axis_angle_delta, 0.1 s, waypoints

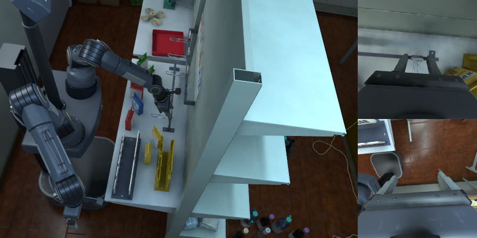R 226 -548 223, 0 0 -100, 0 -100 0, 110. L 534 30 81, 42 0 -91, 0 -100 0, 50. Base. Camera 459 -895 1436, 7 55 -83, 99 7 13

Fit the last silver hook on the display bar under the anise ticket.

right position: 0.1 0.0 0.0; rotation: 0.78 -0.62 -0.03 0.2
left position: 0.0 0.0 0.0; rotation: -0.58 0.28 0.76 0.3; gripper: 2.6
base: 0.0 0.0 0.0
